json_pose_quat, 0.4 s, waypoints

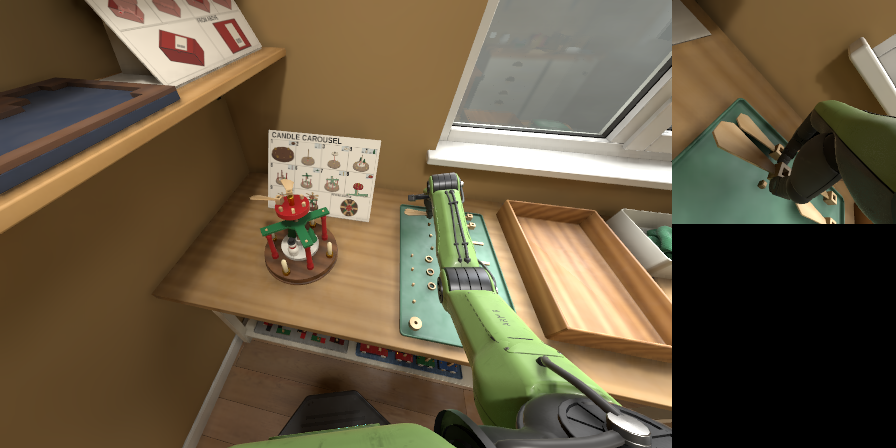R 679 -400 73, -7 -23 -97, 97 -26 -1, 6, tips 15 31 125, 16 60 125, 6 44 69, -10 40 61. Base. Camera 129 -8 642, 68 -6 -73, -9 -100 0
{"arm": {"position": [0.679, -0.400, 0.073], "rotation": [0.070, 0.788, 0.604, -0.096], "gripper": 0.006, "thumb": [0.015, 0.031, 0.125], "index": [0.016, 0.060, 0.125], "middle": [0.006, 0.044, 0.069], "ring": [-0.010, 0.040, 0.061]}, "base": [0.000, 0.000, 0.000]}

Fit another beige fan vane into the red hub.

{"arm": {"position": [0.681, -0.292, 0.200], "rotation": [0.048, 0.710, 0.694, -0.107], "gripper": 0.000, "thumb": [0.016, 0.036, 0.123], "index": [0.016, 0.056, 0.124], "middle": [0.006, 0.044, 0.070], "ring": [-0.010, 0.040, 0.062]}}
